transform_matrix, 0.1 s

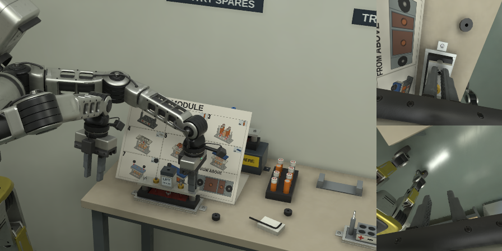R 348 27 196, -5 -17 -98, 95 -30 0, 32. L 602 210 75, 0 0 -100, -19 -98 0, 8. Base. Camera 842 -1295 1078, -15 88 -46, 98 18 3
right matrix: 0.296 0.954 -0.053 0.348 0.939 -0.301 -0.166 0.027 -0.175 -0.001 -0.985 0.196; gripper: 0.032
left matrix: 0.981 -0.192 0.001 0.602 -0.192 -0.981 -0.001 0.210 0.001 0.000 -1.000 0.075; gripper: 0.008
base: 0.000 0.000 0.000

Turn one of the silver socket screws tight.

left gripper: 0.019
